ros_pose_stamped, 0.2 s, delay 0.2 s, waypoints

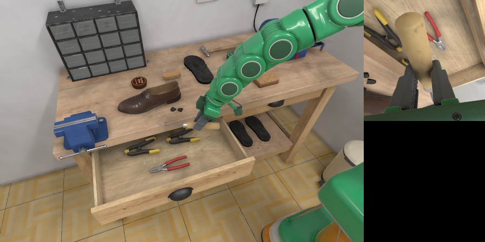R 459 552 966, 15 38 -91, -92 40 2, 23. Camera -43 767 1557, 66 -20 -72, -32 -95 -3
pose: {position: {x: 0.4594, y: 0.5522, z: 0.9664}, orientation: {x: -0.536, y: 0.818, z: 0.122, w: 0.171}}
gripper: {position: 0.0232}

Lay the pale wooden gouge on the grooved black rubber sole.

pose: {position: {x: 0.5288, y: 0.5100, z: 1.0036}, orientation: {x: -0.411, y: 0.888, z: 0.093, w: 0.185}}
gripper: {position: 0.0000}
